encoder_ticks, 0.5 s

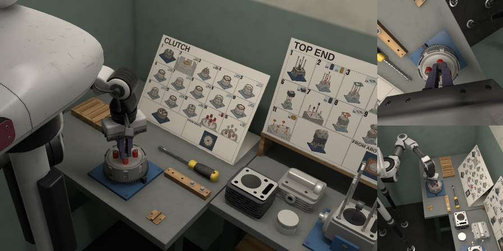R joints -68 91 89 144 -92 -90 47, 525 -22 906, 0 0 -100, -83 56 0, 9. Torso joints 643. Base. Camera -182 -522 1643, 74 33 -59, 45 -89 6
1278,3079,3059,3692,1007,1021,2586,9,643,0,0,2048

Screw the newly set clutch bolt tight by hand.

1278,3072,3053,3694,1010,1011,3366,0,641,0,0,2048
